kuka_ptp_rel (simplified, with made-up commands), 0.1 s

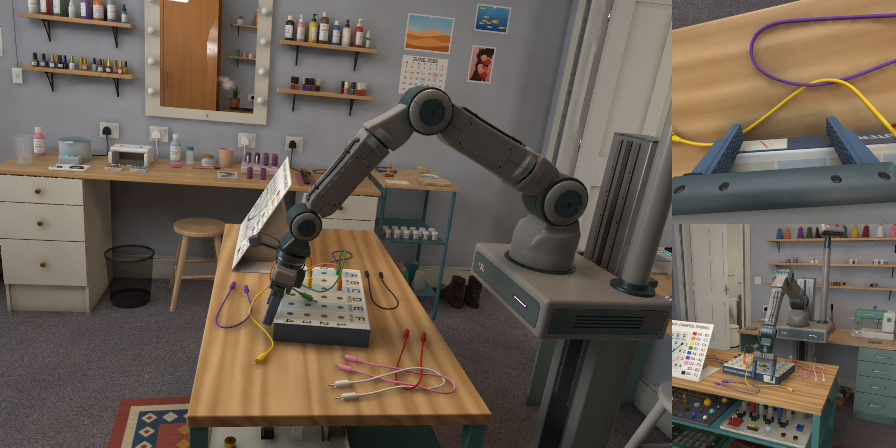R joints 1 58 1 86 -6 21 12, 692 -10 839, 27 -3 -96, -14 -99 -1, 90. Torso joints 589. Base. Camera 774 1092 1393, -18 -94 -29, -98 16 9

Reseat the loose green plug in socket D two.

PTP_REL {A1 -0.81, A2 -0.65, A3 -0.56, A4 1.32, A5 -0.33, A6 -0.81, A7 0.14}
GRIP(89.7)
